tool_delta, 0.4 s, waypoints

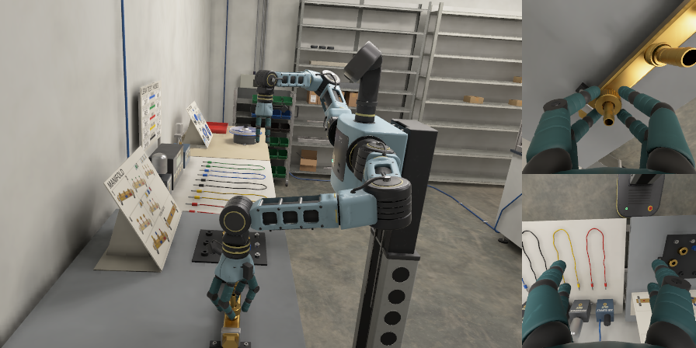R 28 339 1576, 0 100 0, 0 0 -100, 112, tips 19 -66 131, 19 66 131, -19 66 131, -19 -66 131. L -26 558 778, 0 100 0, 71 0 71, 23, tips 19 20 130, 19 -19 130, -19 -19 131, -19 19 130. Base. Camera 639, 2 30 95, 100 -7 0

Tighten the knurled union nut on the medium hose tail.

R500500500 L500500500500501380501t500500500i500500500m500501500r500500500 B500500500
